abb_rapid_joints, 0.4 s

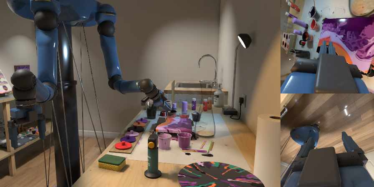R joints 45 9 104 0 -113 -45, 363 -499 132, 0 0 -100, 1 -100 0, 94. L joints -18 12 87 -49 -97 31, 534 246 134, 20 72 -67, 42 -68 -61, 9. Torso joints 757. Base. Camera 1161 -898 426, -58 80 -15, 81 59 -1
T_ROB_R: MoveAbsJ [45.1,8.9,103.7,0.2,-112.5,-45.3], vmax, fine, tool0;
T_ROB_R: g_MoveTo 94.0;
T_ROB_L: MoveAbsJ [-17.6,11.9,86.5,-48.7,-97.3,30.7], vmax, fine, tool0;
T_ROB_L: g_MoveTo 8.8;
Set_torso [756.9];
Set_base [0.0,0.0,0.0];

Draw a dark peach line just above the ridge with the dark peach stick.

T_ROB_L: MoveAbsJ [-17.9,11.8,87.0,-48.1,-96.3,30.9], vmax, fine, tool0;
T_ROB_L: g_MoveTo 0.0;
